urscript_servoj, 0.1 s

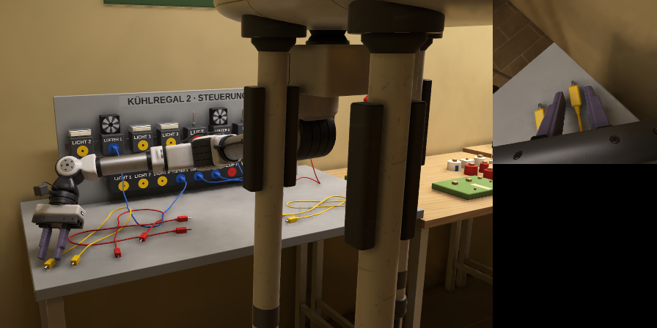R joints -4 74 -88 68 115 -76 -81, 595 473 27, -55 35 -76, 54 84 -1, 28. Torso joints 676. Base. Camera -566 554 508, 86 -45 -24, -46 -89 0
servoj([-0.0785, 1.2829, -1.5443, 1.1900, 2.0004, -1.3320, -1.4085])
rq_move(190)
set_torso([0.676])
set_base([0.000, 0.000, 0.0000])

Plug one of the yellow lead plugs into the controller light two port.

servoj([-0.0753, 1.2705, -1.5470, 1.1892, 1.9895, -1.3218, -1.4087])
